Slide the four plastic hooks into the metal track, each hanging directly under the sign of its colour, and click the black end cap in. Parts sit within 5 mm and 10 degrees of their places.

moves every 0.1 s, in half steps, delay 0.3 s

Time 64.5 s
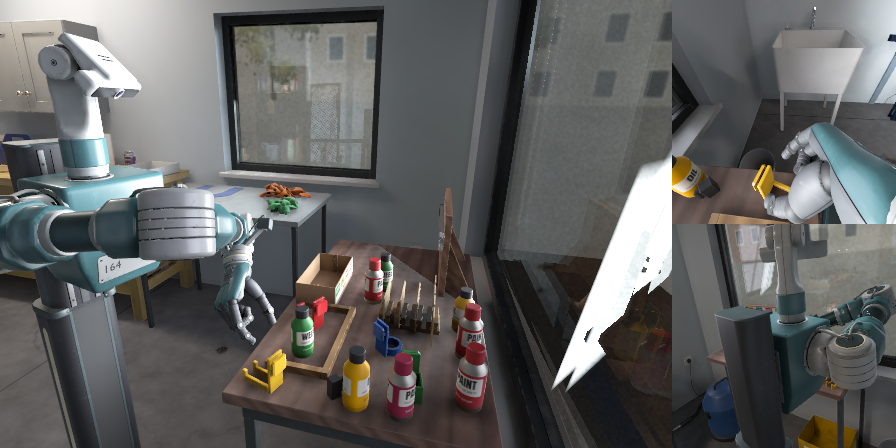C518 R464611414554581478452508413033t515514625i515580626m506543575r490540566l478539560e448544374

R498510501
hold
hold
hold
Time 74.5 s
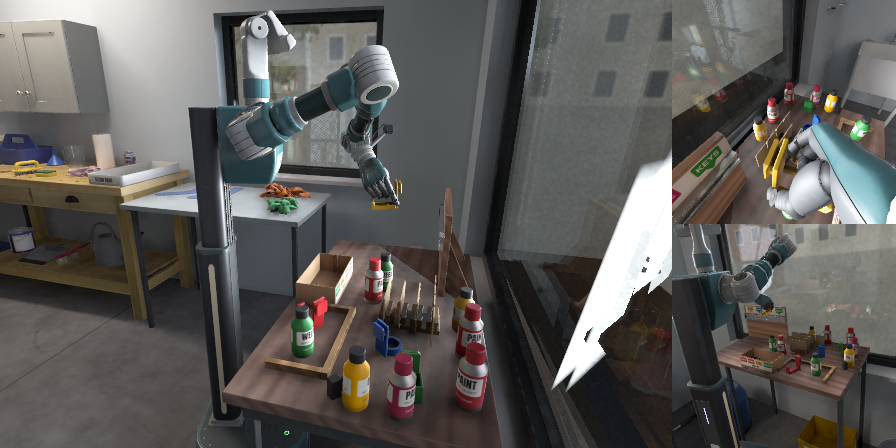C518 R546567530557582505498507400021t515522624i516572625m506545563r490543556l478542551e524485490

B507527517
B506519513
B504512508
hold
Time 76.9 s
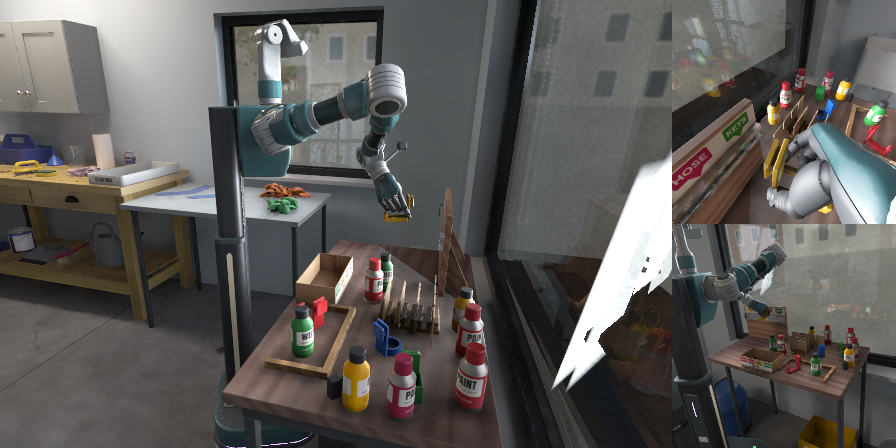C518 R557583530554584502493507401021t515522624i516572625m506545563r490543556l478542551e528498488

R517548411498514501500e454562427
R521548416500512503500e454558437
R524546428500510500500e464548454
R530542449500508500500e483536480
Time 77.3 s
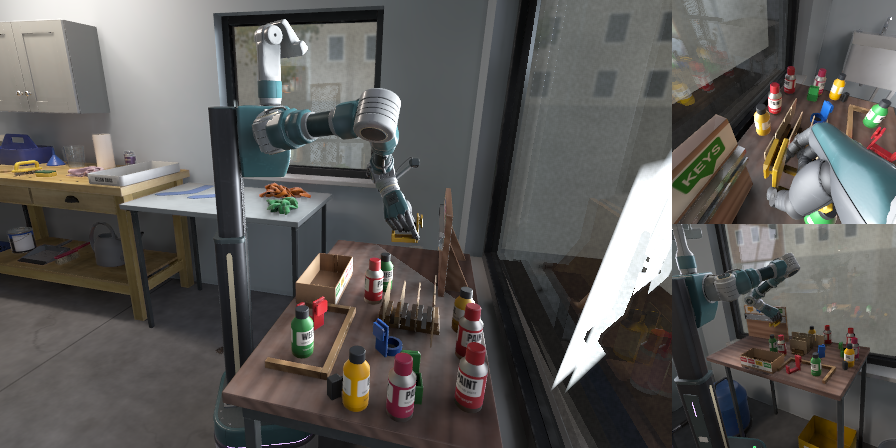C518 R561592514553585497483507402021t515522624i516572625m506545563r490543556l478542551e522508475

R530532481e504518502
R529522506
R518508514
Rt502515496
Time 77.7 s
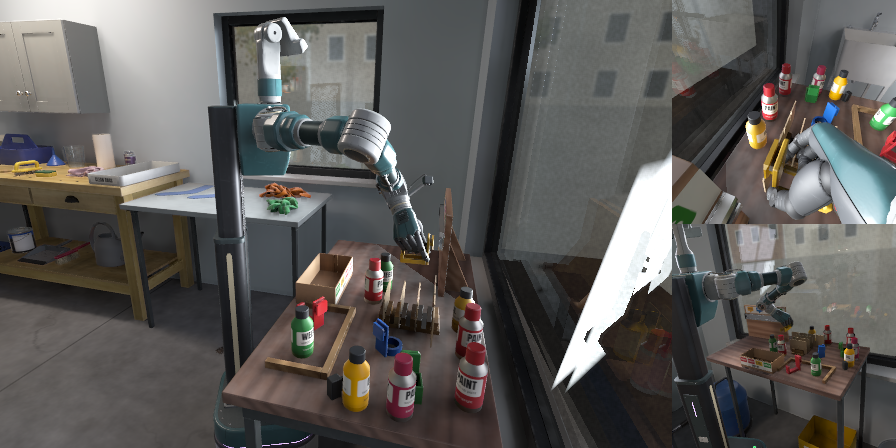C518 R566602498552585493475507403021t515522624i516572625m506545563r490543556l478542551e516518466

hold
hold
hold
R503498510498500504500
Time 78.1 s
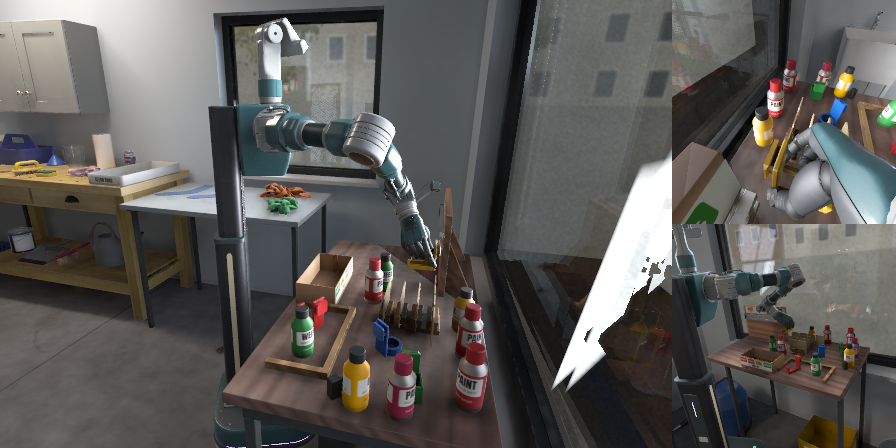C518 R571605499551586493475507403021t516522624i516572625m506545563r490543556l478542551e518520469

R506498518497498507500
R507498520497496507500
R503498515496496505500
R501498512
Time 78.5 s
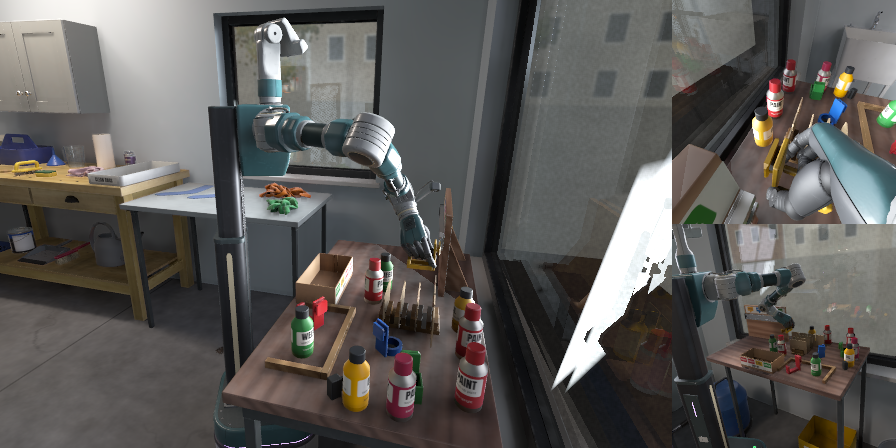C518 R571605500550586492475506403021t516522624i516572625m506545563r490543556l478542551e520520471

R501498512
R502498513
R501498514
R501498514
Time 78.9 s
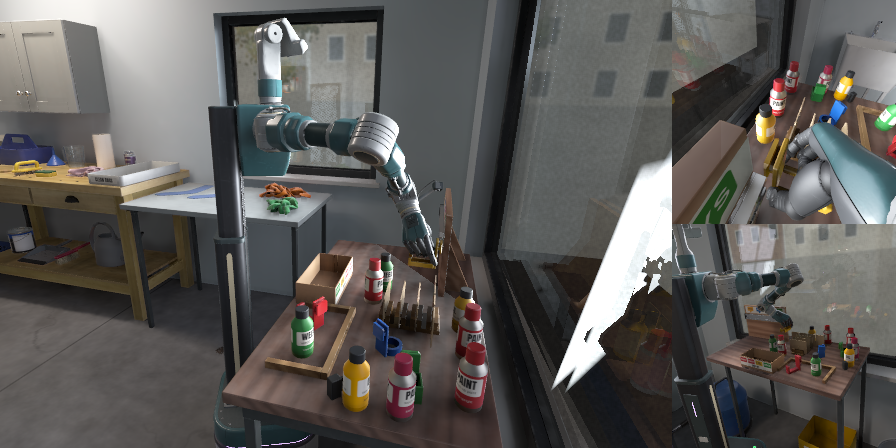C518 R572605503548588492477503403021t516522624i516572625m506545563r490543556l478542551e521520472

R501498514
R501498514
R501498514
R501498512
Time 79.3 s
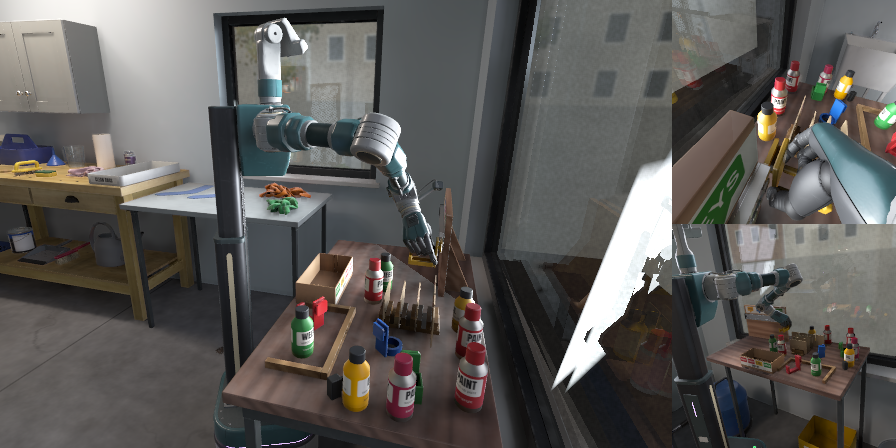C518 R573605505548588491477503403021t516522624i516572625m506545563r490543556l478542551e523520475

hold
hold
hold
R502498513
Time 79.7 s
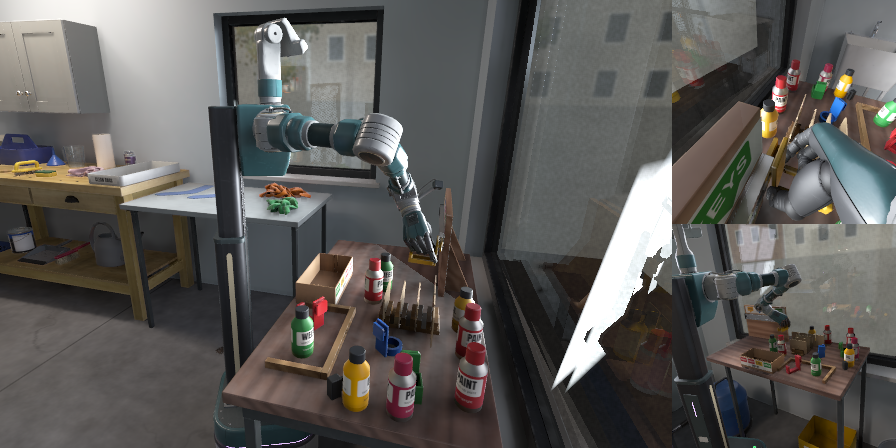C518 R573605507548588492477503403021t517523624i516572625m506545563r490543556l478542551e524520476

R506498528
R510498545t500515497
R512498553
R515498565
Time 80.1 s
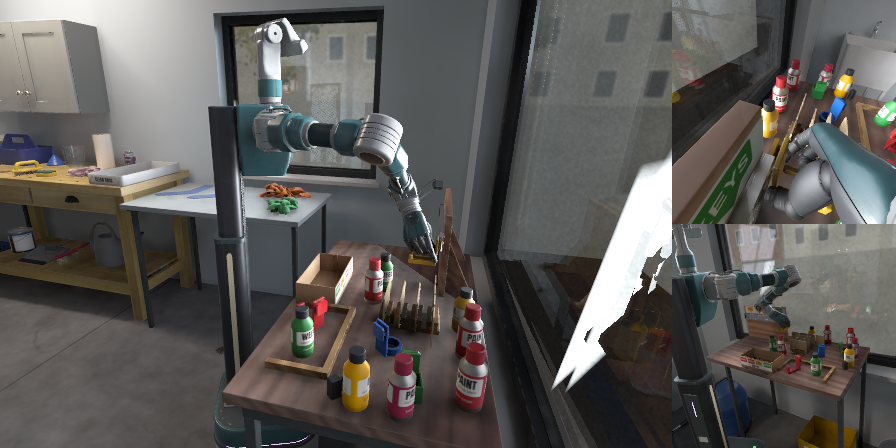C518 R574605509548588492477503403021t517523624i516572625m506545563r490543556l478542551e525521478

R517498574
R519498585e535504569
R521498591
R524496594500500500500
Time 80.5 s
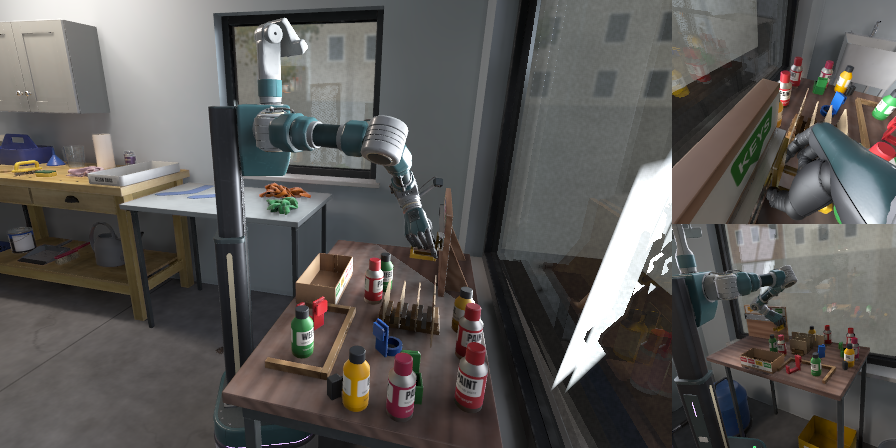C518 R577605520548588492477503403021t516522624i516572625m506545563r490543556l478542551e531522488

R522496592
R522498592
R521498594
R522498595
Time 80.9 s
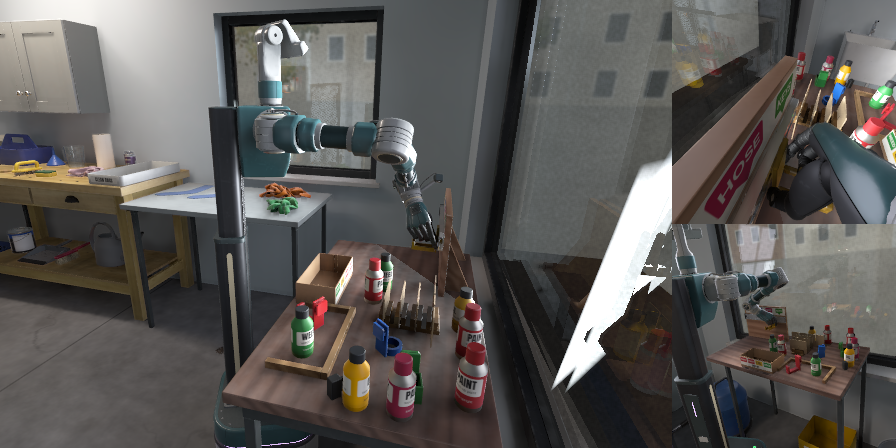C518 R581605538547588491476503403021t516523624i516572625m506545563r490543556l478542551e538524504

R524498594
R522498592
R521498591
R519498585
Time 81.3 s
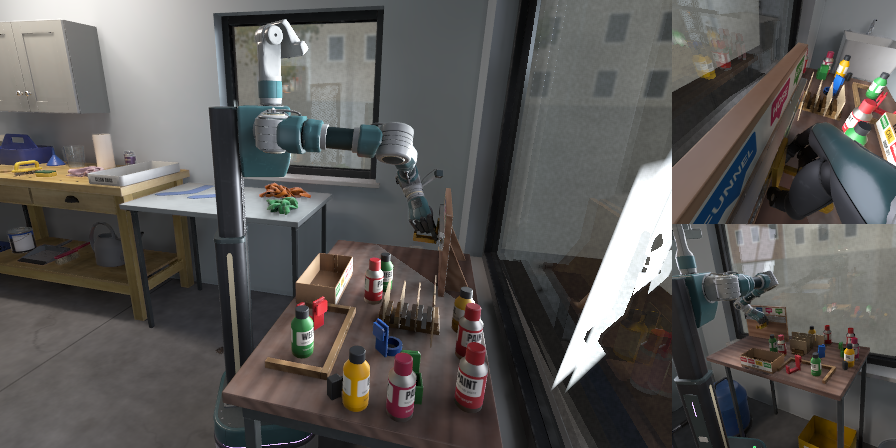C518 R586605557547588491476503403021t516522624i516572625m506545563r490543556l478542551e540528522

R518498576
R514498564
R512498553
R509498543e485524548
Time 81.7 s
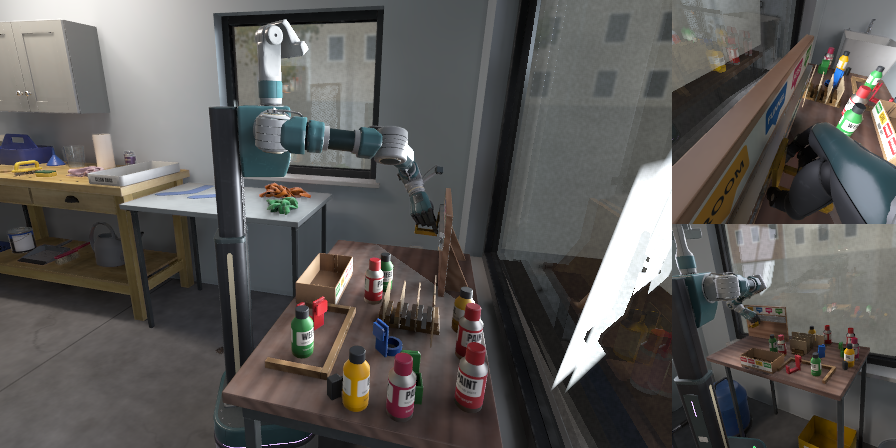C518 R591605575547588491476503403021t516522624i516572625m506545563r490543556l478542551e539531540

R506498533e487524537
hold
R499498506
hold
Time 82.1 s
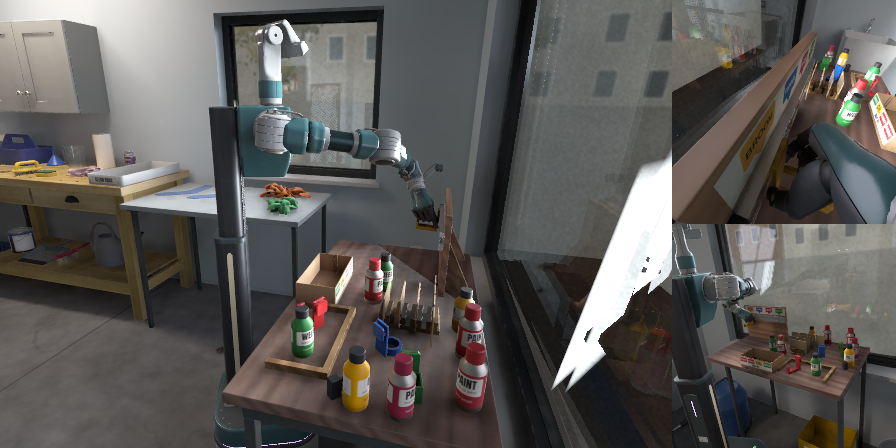C518 R593605585547588491476503403021t516522624i516572625m506545563r490543556l478542551e536535550

hold
Rt500511498i501488498
Rt500504499i500496499
Rt500499500i500501500e498510501
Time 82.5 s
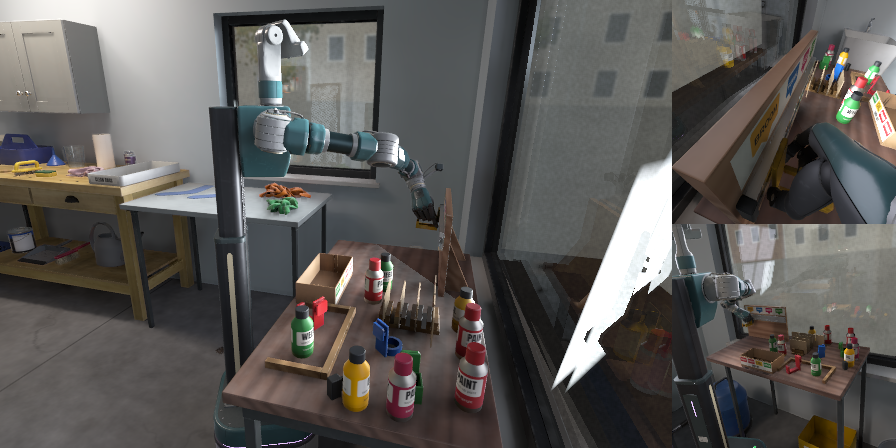C518 R594605587547588492477503403021t516522624i516572625m506545563r490543556l478542551e536535551

Rt500499500i500501500
Rt500498500i500502500
Rt500498500i500502500
Rt500494500i500505500m500500502r500499502l500499501
Rm500499506
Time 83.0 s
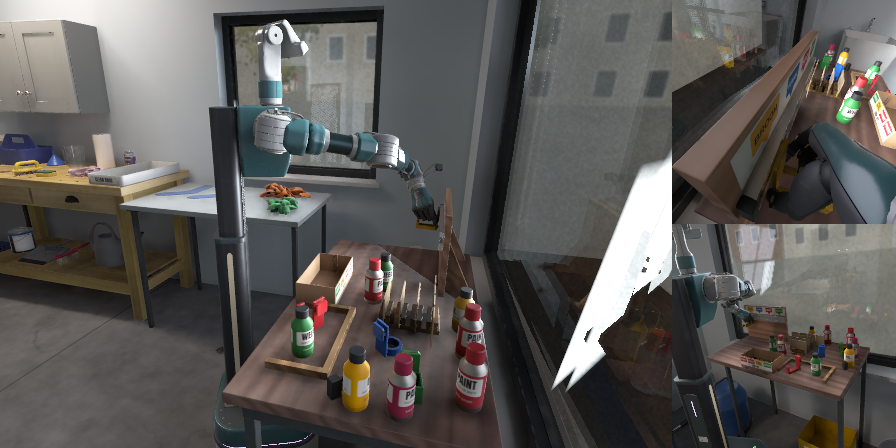C518 R594605587547588492477503403024t516520624i515574625m506545563r490543556l478542551e536536550

Rm500500506r500499505l501498505
Rm500500506r500499504l501499504
Rm500500505r500499507l501498504
R496498501m500499504l501499503
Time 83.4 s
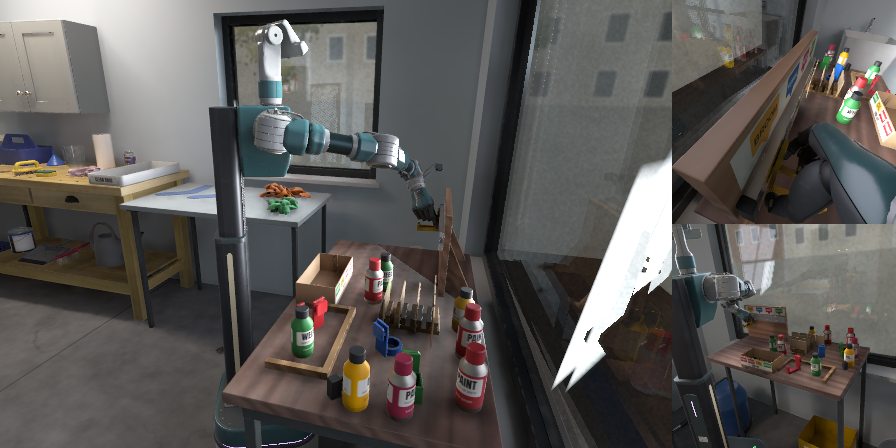C518 R594605587547588492477503403032t515515624i515579625m506544568r490542558l478540553e536536550

R494494502m500499503r500499504e499510498
R481482504r500500502l500500502e502510489
R465470506m500500501e505506479
R449454505500504500500e508486474
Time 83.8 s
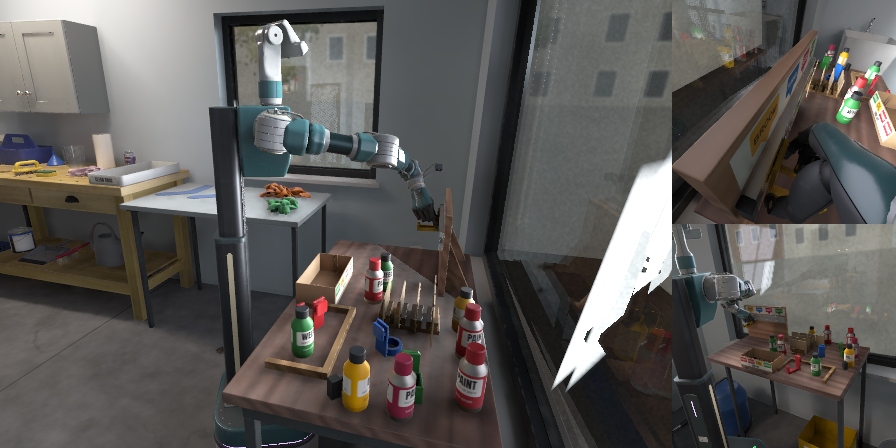C518 R594605587547588492477503403032t515514624i515579625m506544573r490540564l479538557e536536550

R439446497500508500500l500501501e512462476
R436446470500518500500e516442464
R437454437501526502500e516432444
R447468413500532503500e513430436
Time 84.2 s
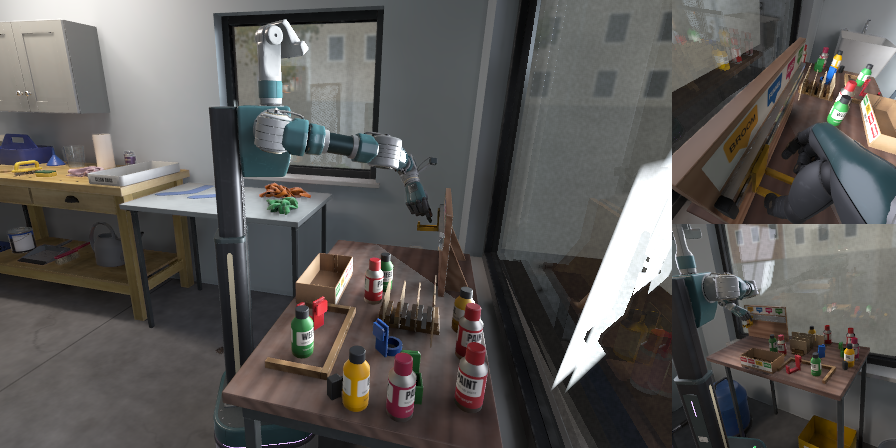C518 R585597587547588491474504403032t515514624i515579625m506543574r490540566l478539559e538534544

R456478401500538503500
R462486397501542504500
R465488394501546504500
R468488395501550504500
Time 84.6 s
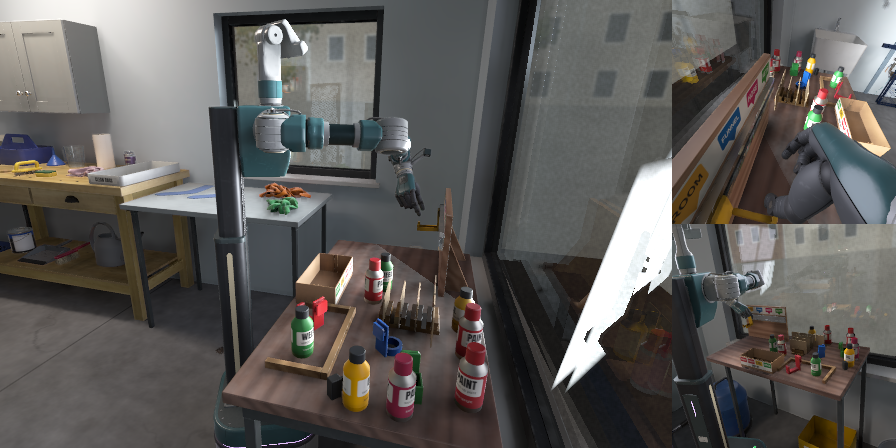C518 R575590574545588483459504409032t515514624i515579625m506543574r490540566l478539560e540523535

R468488397500552503500
R468488397500554503500
R468490397501556502500
R468492397502558503500
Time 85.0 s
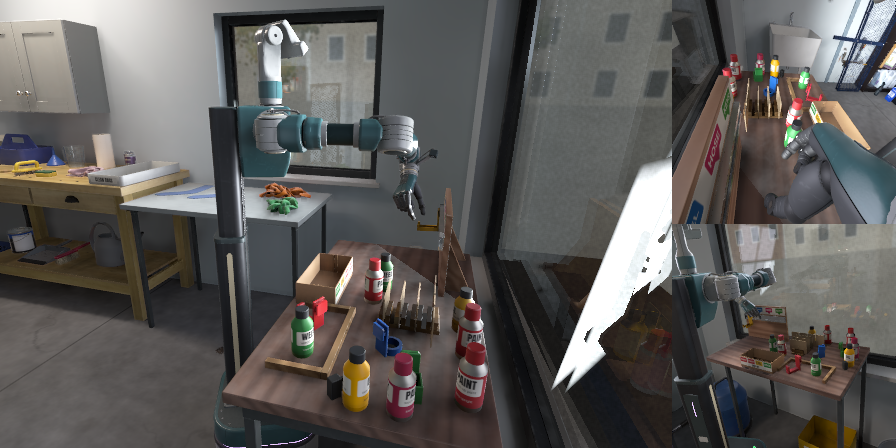C518 R568587549534589469429503430032t515514624i515579625m506543574r490540566l478539560e540521513

R468496397502558503500
R469502399502558503500
R469508399501558502500
R472514400501558502500
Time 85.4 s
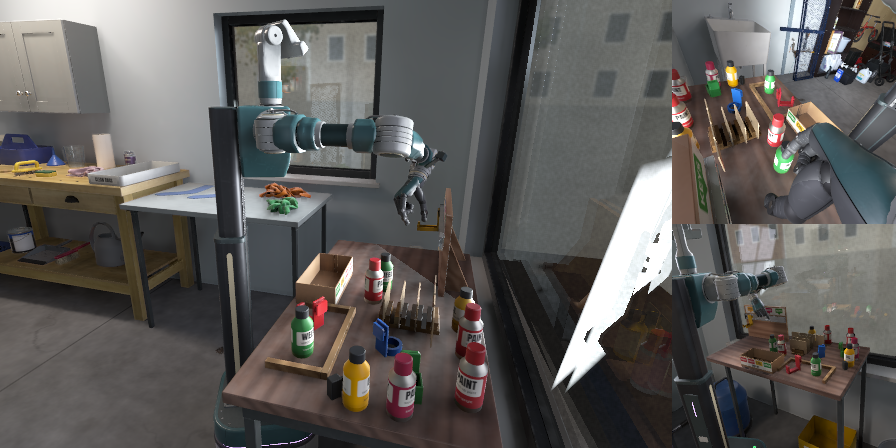C518 R562586530520590461409503459032t515514624i515579625m506543574r490540566l478539560e536521499

R472518400501558502500
R472524400501558502500
R469528399503558500500
R469532399503556500500
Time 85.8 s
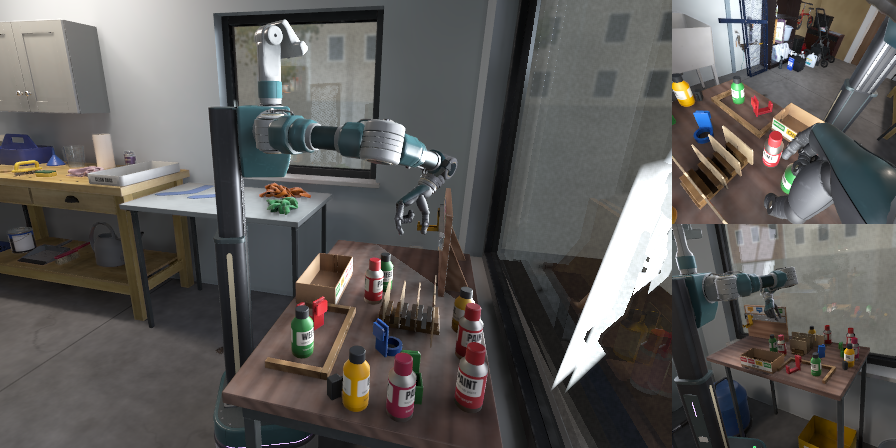C518 R555589506500591458400501504032t515514624i515579625m506543574r490540566l478539560e525523477

R469532399502554499500
R469534399502552499500
R469532399502550499500
R470534398502546499500e472472476
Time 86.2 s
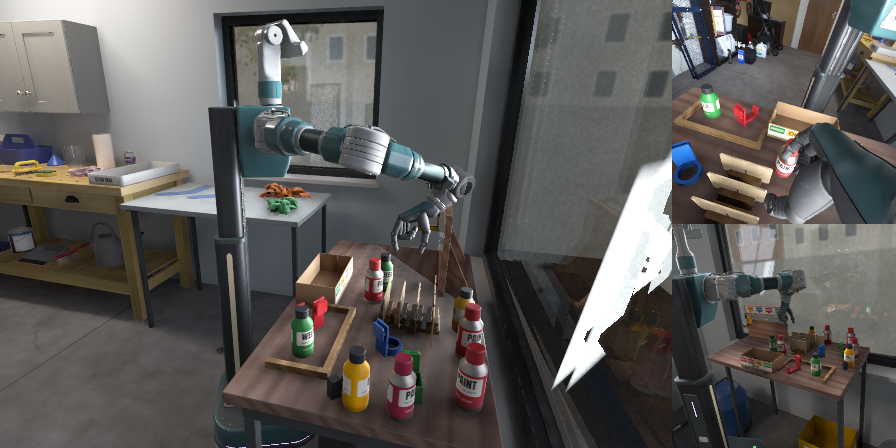C518 R549595486483591463409500542032t515514624i515579625m506543574r490540566l478539560e513526464

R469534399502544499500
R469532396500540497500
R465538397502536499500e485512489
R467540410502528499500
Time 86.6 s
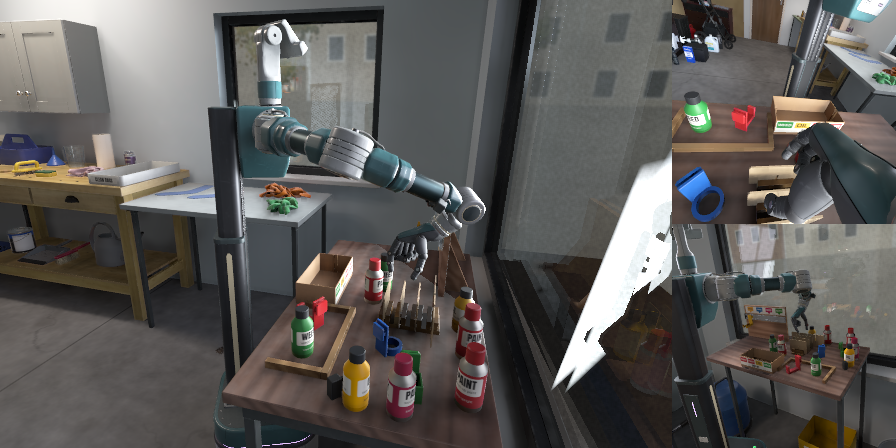C518 R544602465473592472428500569032t515514624i515579625m506543574r490540566l478539560e505524457

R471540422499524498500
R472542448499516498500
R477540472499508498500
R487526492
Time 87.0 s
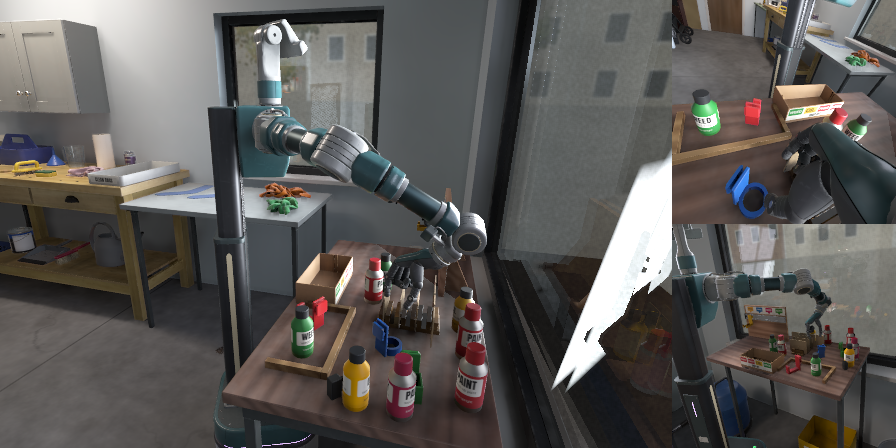C518 R537611446468592480445499584032t515514624i515579625m506543574r490540566l478539560e502527455

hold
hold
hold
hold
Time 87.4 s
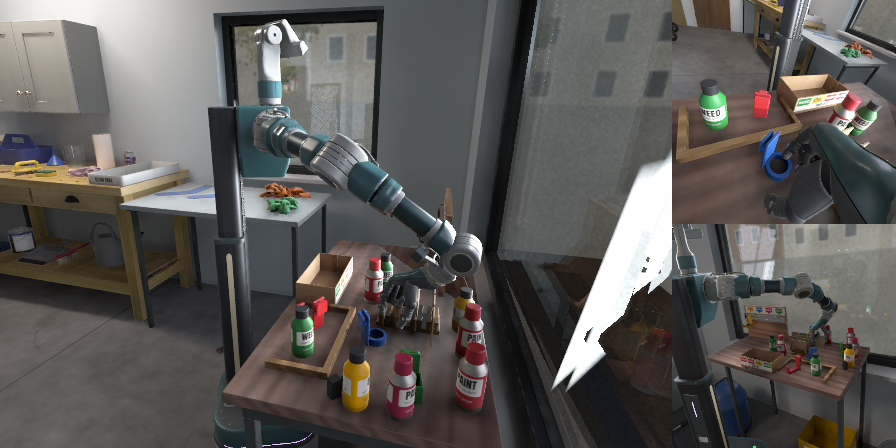C518 R535616442467592481449500586032t515514624i515579625m506543574r490540566l478539560e502530456

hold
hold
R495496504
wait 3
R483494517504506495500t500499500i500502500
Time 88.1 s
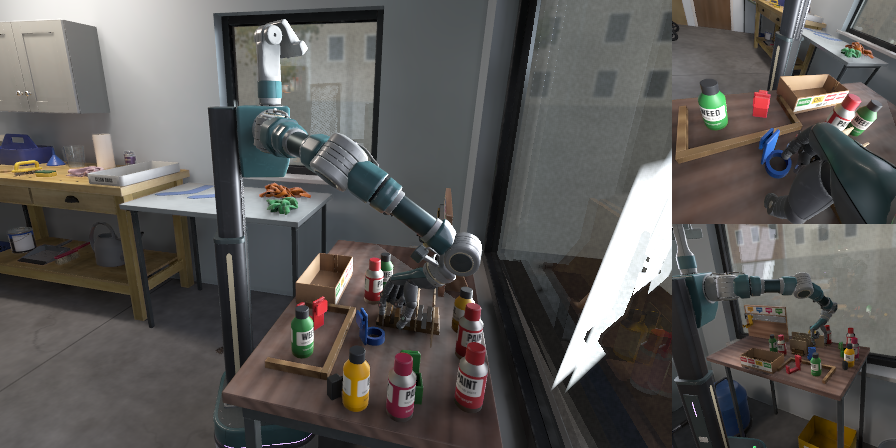C518 R535616442467593480448500586032t515514624i515579625m506543574r490540566l478539560e502530455

R468490531508512487500
R452488542513522473500
R443492544516528464500
R440506533516530464500
